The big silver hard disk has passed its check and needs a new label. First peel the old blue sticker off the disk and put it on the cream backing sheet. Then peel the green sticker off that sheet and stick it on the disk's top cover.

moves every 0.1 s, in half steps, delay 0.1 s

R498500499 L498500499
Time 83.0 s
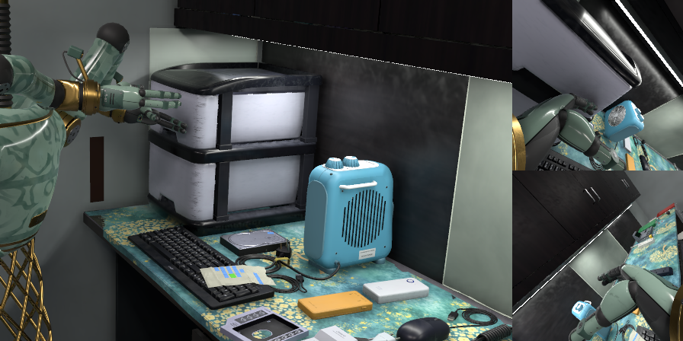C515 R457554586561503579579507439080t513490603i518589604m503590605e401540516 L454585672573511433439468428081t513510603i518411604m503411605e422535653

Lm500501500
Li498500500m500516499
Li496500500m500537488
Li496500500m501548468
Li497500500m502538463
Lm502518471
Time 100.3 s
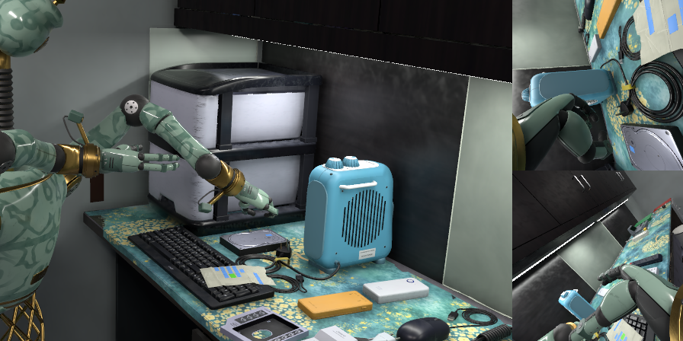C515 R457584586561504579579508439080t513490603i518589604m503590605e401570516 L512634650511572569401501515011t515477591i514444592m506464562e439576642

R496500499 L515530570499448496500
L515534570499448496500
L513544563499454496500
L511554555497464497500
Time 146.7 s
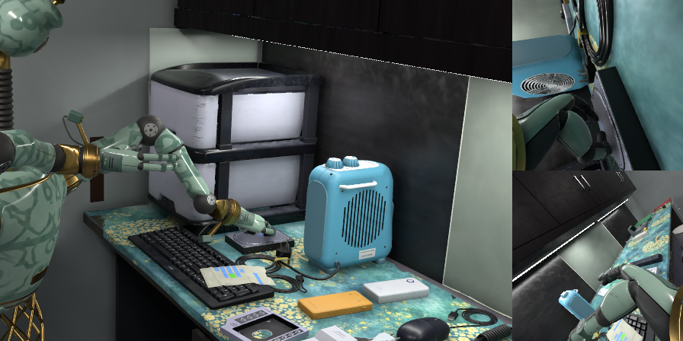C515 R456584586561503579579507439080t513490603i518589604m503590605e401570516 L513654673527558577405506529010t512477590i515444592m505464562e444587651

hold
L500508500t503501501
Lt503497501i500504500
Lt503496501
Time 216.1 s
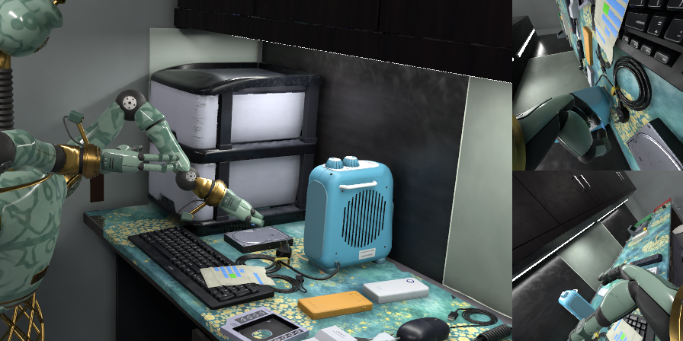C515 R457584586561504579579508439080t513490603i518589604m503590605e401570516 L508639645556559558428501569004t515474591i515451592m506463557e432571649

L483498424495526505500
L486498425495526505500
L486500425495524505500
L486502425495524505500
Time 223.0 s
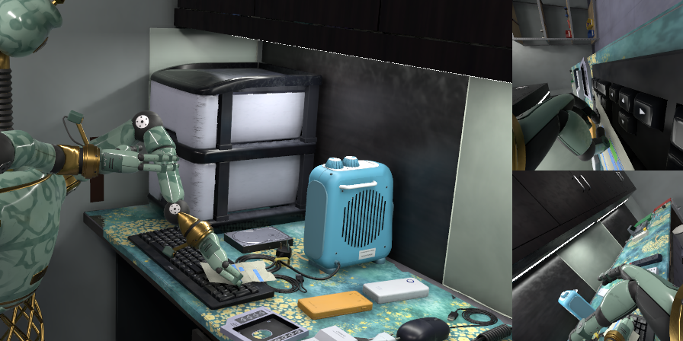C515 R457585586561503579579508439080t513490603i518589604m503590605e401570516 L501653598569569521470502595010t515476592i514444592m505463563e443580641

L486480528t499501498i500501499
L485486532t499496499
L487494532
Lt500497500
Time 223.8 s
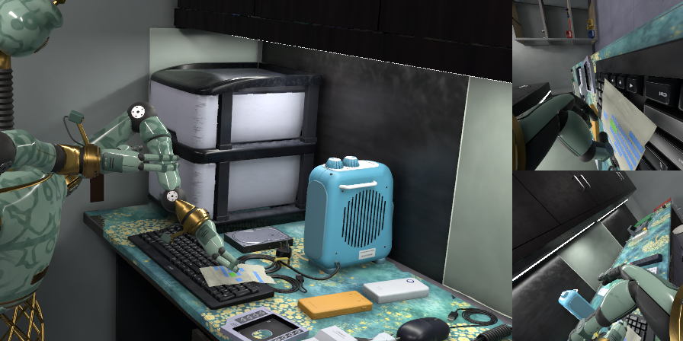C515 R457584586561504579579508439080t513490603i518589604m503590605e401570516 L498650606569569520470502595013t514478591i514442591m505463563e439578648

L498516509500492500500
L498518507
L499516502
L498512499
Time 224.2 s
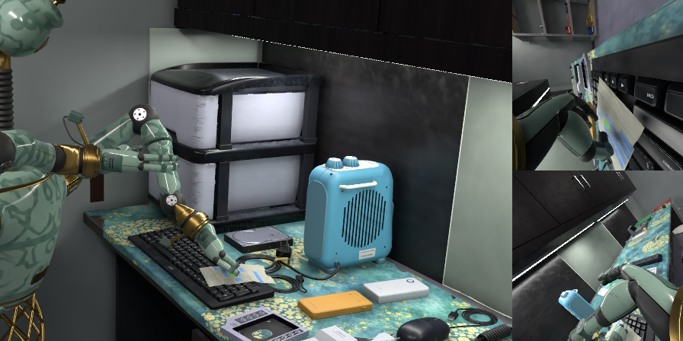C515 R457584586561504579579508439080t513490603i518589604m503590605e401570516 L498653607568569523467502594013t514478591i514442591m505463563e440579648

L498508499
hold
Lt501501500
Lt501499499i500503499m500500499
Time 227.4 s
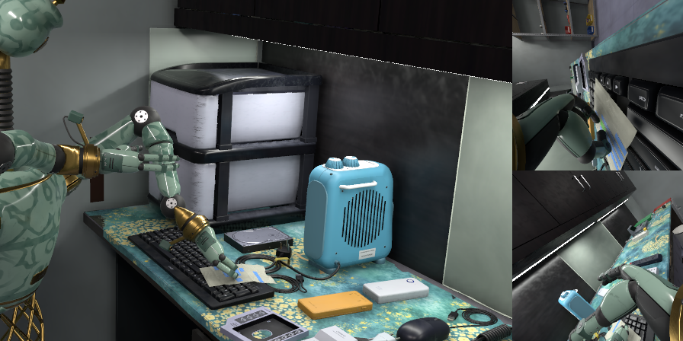C515 R457584586561503579579508439080t513490603i518589604m503590605e401570516 L498654607568569523467502594008t514475590i515448592m505462553e441580647

Lt501499499i500502499m500500501
Lm500501502
Lm500501503
hold
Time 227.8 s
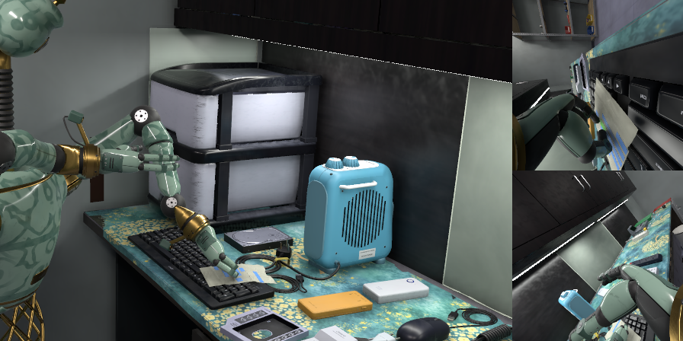C515 R457584586561504579579508439080t513490603i518589604m503590605e401570516 L498653607568569523467502594008t515475590i515448592m505463554e441580648

hold
hold
L498496500
L498492500
L498486500
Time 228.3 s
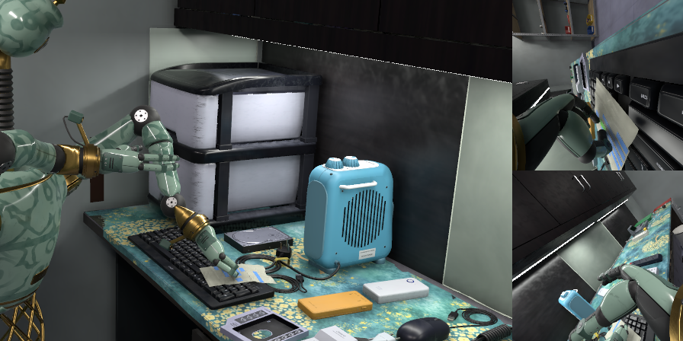C515 R457584586561504579579508439080t513490603i518589604m503590605e401570516 L498653607568569523467502594007t515475590i515448592m505463556e440579648

L497478505
L499470515498496500500t499499499m500500501
L502466526498490500500
L507468537500482500500
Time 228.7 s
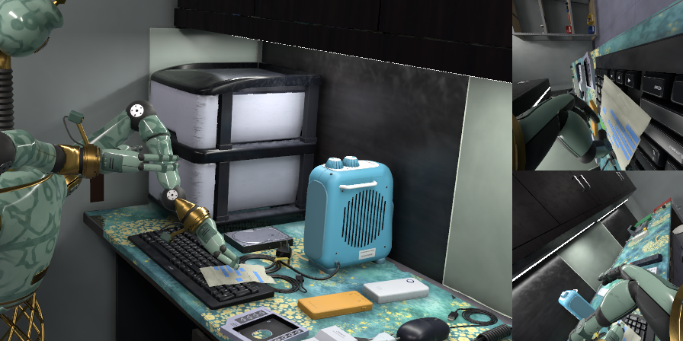C515 R457584586561503579579508439080t513490603i518589604m503590605e401570516 L499648610568570524465503593007t515475590i515448592m505463556e436575649

L510472547500476500500e482482500
L509476553500472500500
L509482553500472500500
L511486553500472500500
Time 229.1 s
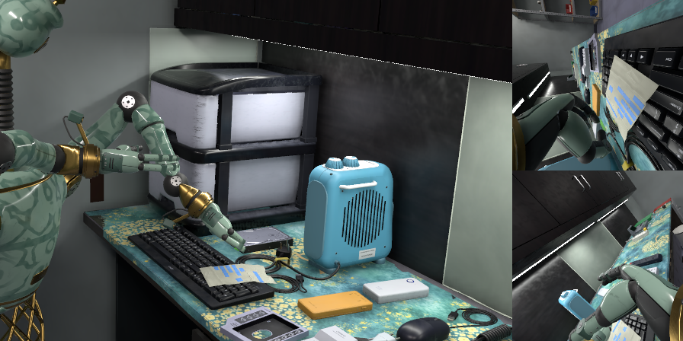C515 R457584586561504579579508439080t513490603i518589604m503590605e401570516 L501642621562570535448503586007t514475590i515448592m505463557e432571649

L511490553500472500500
L509492551500470500500
L509494551500470500500
L510494551498472500500
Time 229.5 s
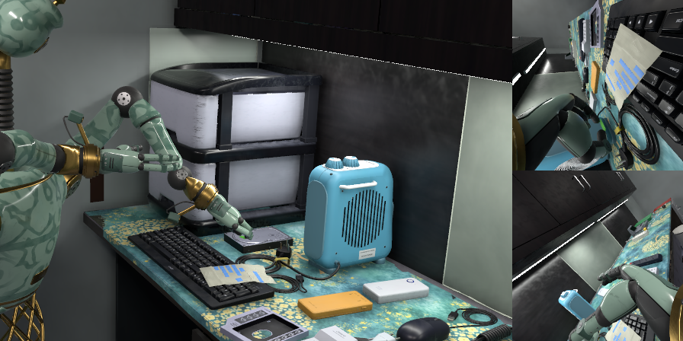C515 R457584586561504579579508439080t513490603i518589604m503590605e401570516 L503640632554571546433503574007t514475590i515448592m505463557e431569647

L510496551498472500500
L509500551500472500500e511504485
L509500551500472500500e515506484
L511502553500470500500e515508478
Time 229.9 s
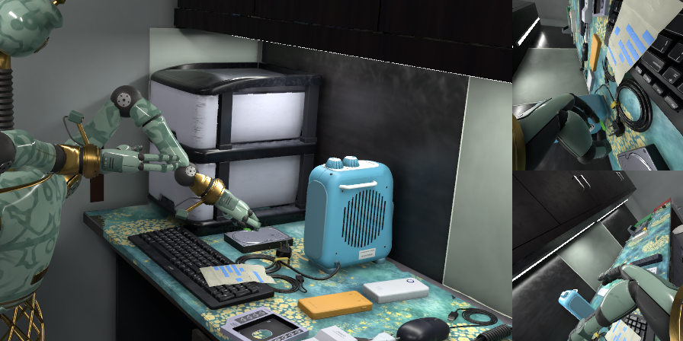C515 R457584586561503579579508439080t513490603i518589604m503590605e401570516 L506640643543572555419504558007t514475590i515448592m505463557e431569645

L510504551500470500500e519512475
L510506551500472502500
L511506553500472500500
L509510555500472500500
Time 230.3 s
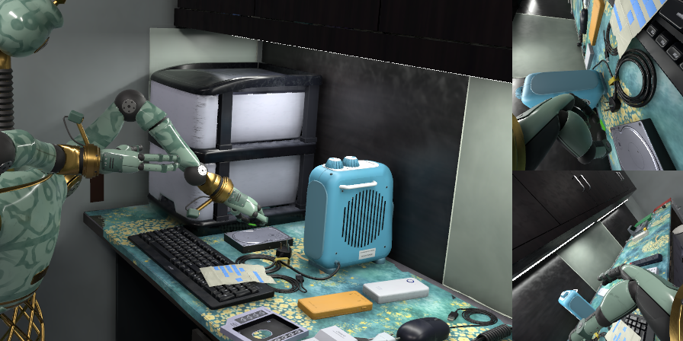C515 R457584586561504579579508439080t513490603i518589604m503590605e401570516 L508641656529572563408503539007t514475590i515448592m505463557e434571640

L509516555498472500500
L510520551500476500500
L507524546500480500500
L504526532500486500500
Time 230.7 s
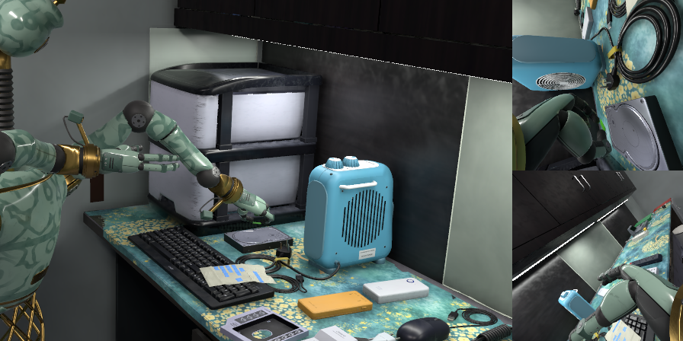C515 R457584586561504579579508439080t513490603i518589604m503590605e401570516 L511645669514573567402503518007t514475590i515448592m505463557e441578635

L500524516
L496514507
hold
L496500499
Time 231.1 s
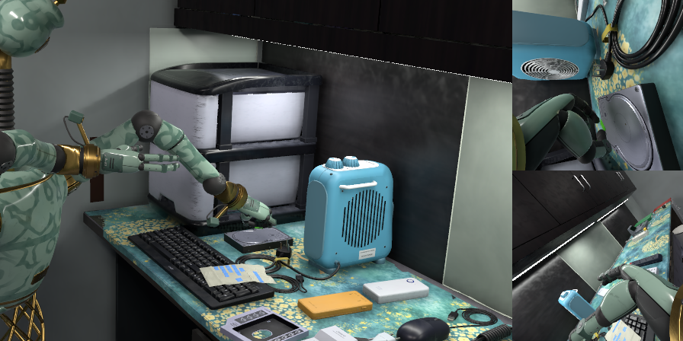C515 R457584586561504579579508439080t513490603i518589604m503590605e401570516 L512649673511573567401503513007t514475590i515448592m505463557e443581637

hold
L496502499
L496514499
L495526497
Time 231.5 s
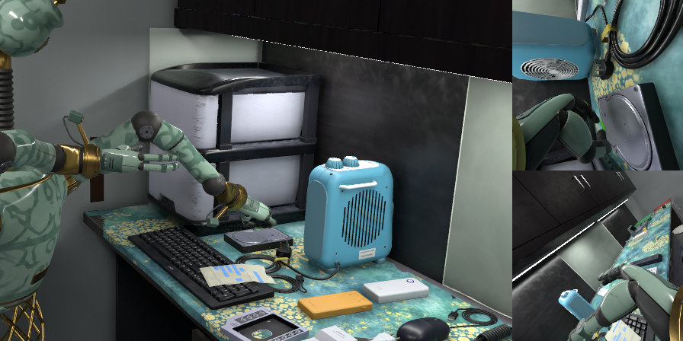C515 R457584586561503579579508439080t513490603i518589604m503590605e401570516 L512650673511573567401503513007t514475590i515448592m505463557e444581637

L495522497
L496512499
L496506499
L496504499
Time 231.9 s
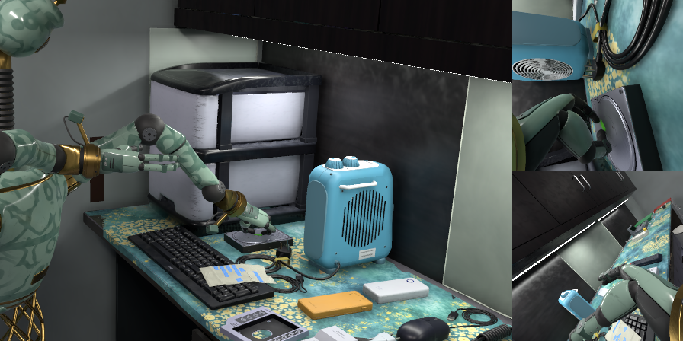C515 R457584586561504579579508439080t513490603i518589604m503590605e401570516 L512654673511573567401503513007t514475590i515448592m505463557e445583639

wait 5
Li500501500
Lt500501500i500499500
Lt500503500i500498500
Lt500504501i500496500
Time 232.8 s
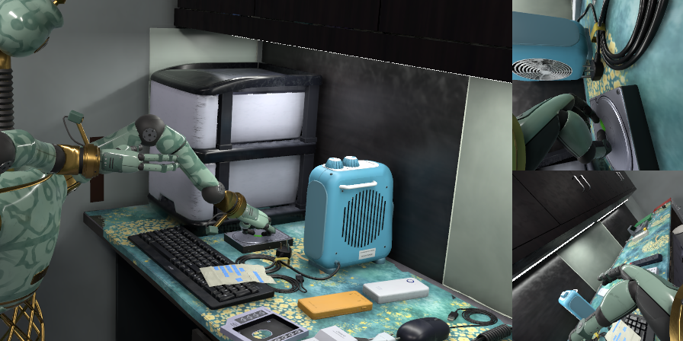C515 R457584586561504579579508439080t513490603i518589604m503590605e401570516 L511654673511573567401503514008t514476590i515447592m505463557e445583639

Lt500502500
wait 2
Li499499500
L496496499
L496492499t501496500i500504500m500500506
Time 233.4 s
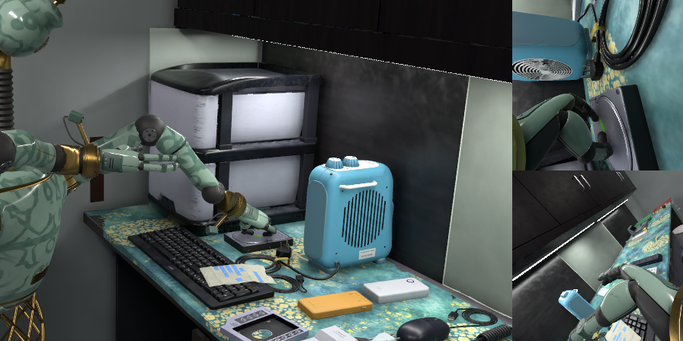C515 R457584586561504579579508439080t513490603i518589604m503590605e401570516 L511654673511573567401503514012t514478590i514444592m505463557e445583639

hold
Lt501496501i501505500
Li500505500
Lt500498500
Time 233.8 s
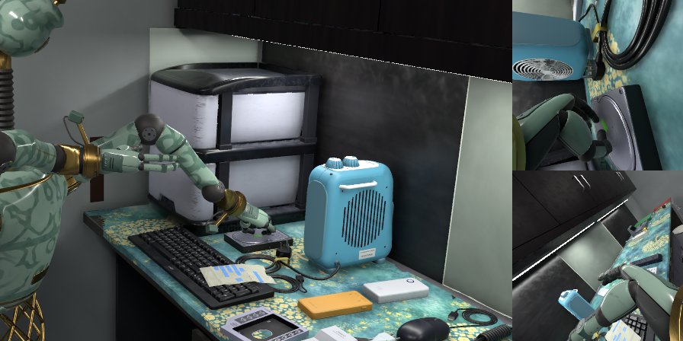C515 R457584586561504579579508439080t513490603i518589604m503590605e401570516 L511654673511573567401503514007t514475590i515447592m505464562e444583639

Lt500498500i500502500
Lt500498500i500501500
Lt500502500
Lt500498498i501504498m500500499
Lt500498500i500501500m500501500
Lt500497499i500503499m500500499
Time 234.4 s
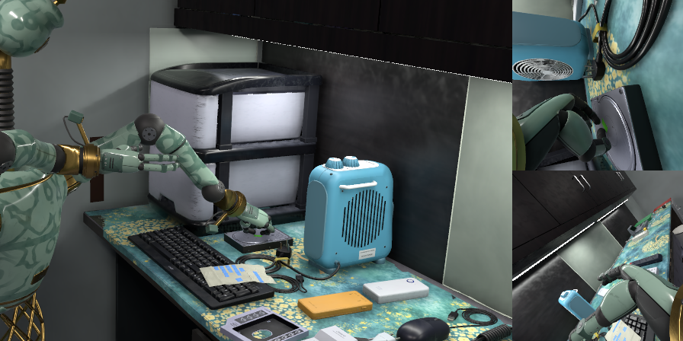C515 R457584586561504579579508439080t513490603i518589604m503590605e401570516 L511653673511573567401503514003t515473590i515451592m505463562e444583639

L496506499t501494498i501505498m500500498
L498512499t500500501i500499500m500499500
L498510499t500501501m500500501
L496506499i499495502
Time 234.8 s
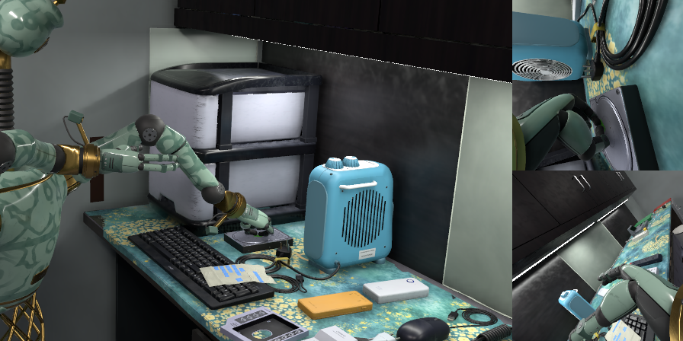C515 R456584586561503579579507439080t513490603i518589604m503590605e401570516 L511654673511573568401503513000t515468589i516454590m505463561e445584639

Lt500503502
Lt500503502i499496502
Li499496502
Lt501503503i499495503
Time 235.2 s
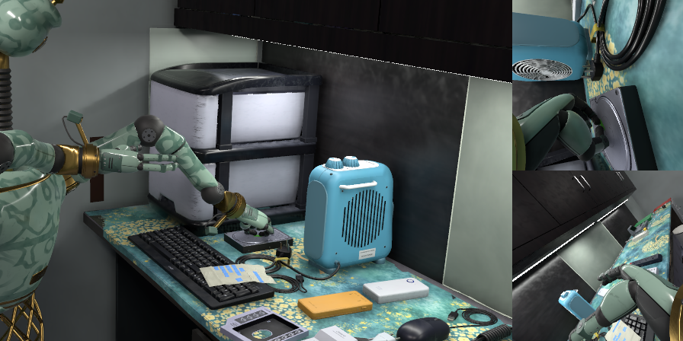C515 R456584586561503579579508439080t513490603i518589604m503590605e401570516 L511654672511573567401503514000t514469590i515452590m505464562e445584639

L498504500t501508502i498491502
L498492500t500517502i497482501
L496476501t501511502i498490502
L493450496t500513499i499491499e485472479
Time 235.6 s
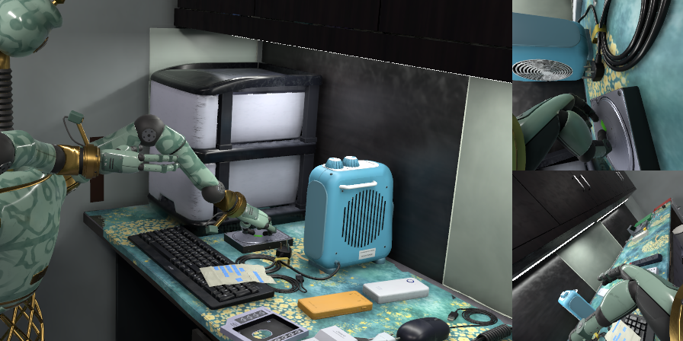C515 R457585586561504579579508439080t513490603i518589604m503590605e401570516 L512653672511573567401503514014t514479592i514440592m505464562e445583638

L486430485t499511500i499490500e477466458
L477426475i499491500e476470434
L473434467e473476431
L472442460e466468461
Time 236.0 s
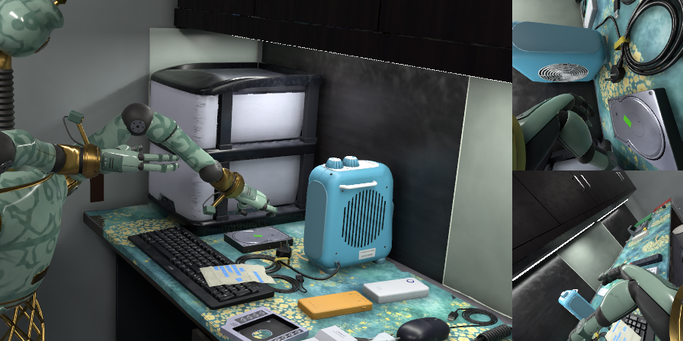C515 R456584586561503579579507439080t513490603i518589604m503590605e401570515 L509639669511573567401503514031t513491592i513430593m505464562e439576630

L464448455
L454458454
L445468454
L459482469
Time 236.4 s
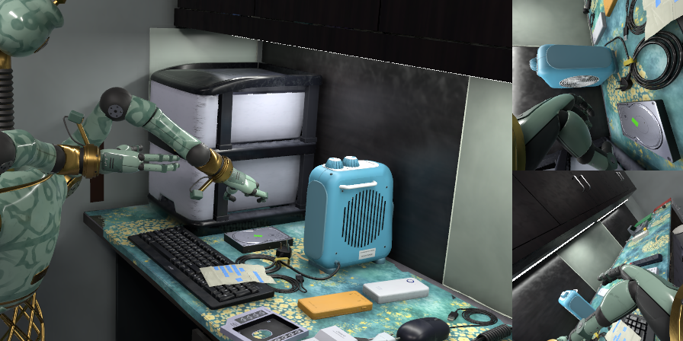C515 R457584586561504579579508439080t513490603i518589604m503590605e401569516 L501628659512573567401503514033t513492592i512429593m505464562e429567624

L482496486
hold
hold
hold
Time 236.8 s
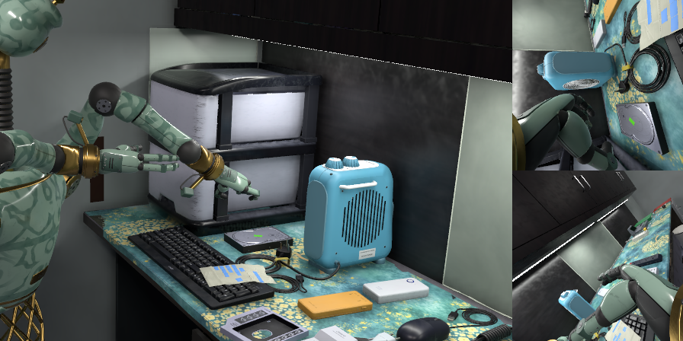C515 R457584586561503579579508439080t513490603i518589604m503590605e401570516 L498627656511573567401503513033t513492592i512429593m505464562e424564622

hold
hold
hold
L496500499
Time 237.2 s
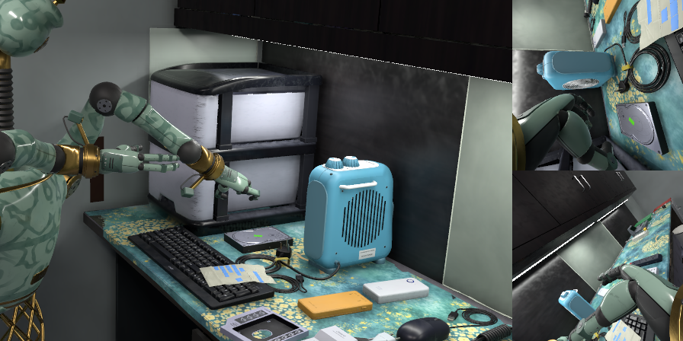C515 R457584586561503579579508439080t513490603i518589604m503590605e401570516 L498627656511573567401503513033t513492592i512429593m505464562e424564622

hold
L498500499
hold
hold
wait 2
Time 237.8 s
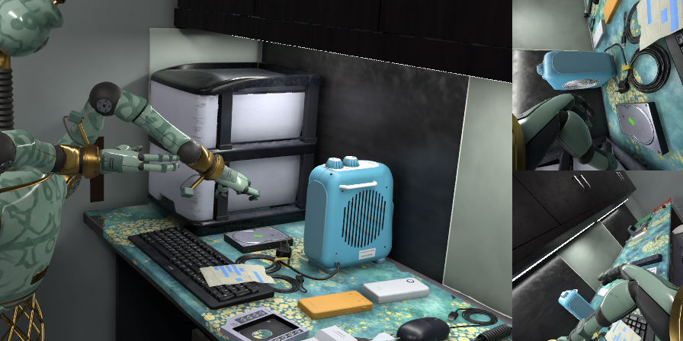C515 R457584586561503579579508439080t513490603i518589604m503590605e401570516 L498627656511573567401503513033t513492592i512429593m505464562e424564622

hold
hold
hold
hold
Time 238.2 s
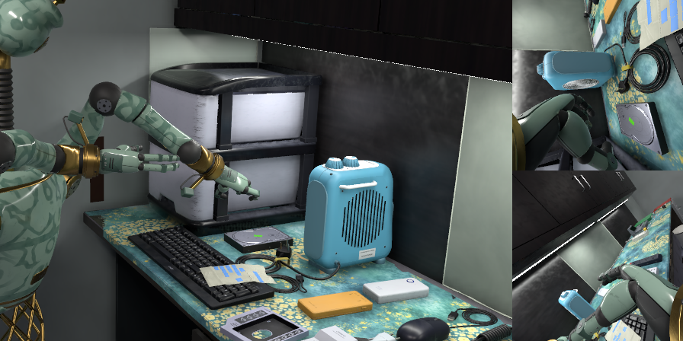C515 R457584586561503579579508439080t513490603i518589604m503590605e401570516 L498627656511573567401503513033t513492592i512429593m505464562e424564622

hold
hold
hold
hold
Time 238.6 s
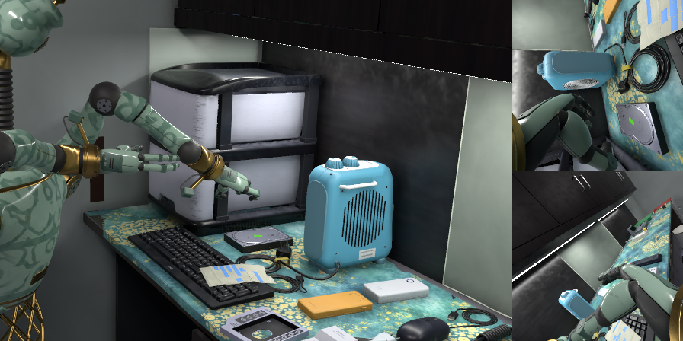C515 R457584586561503579579508439080t513490603i518589604m503590605e401570516 L498627656511573567401503513033t513492592i512429593m505464562e424564622

done
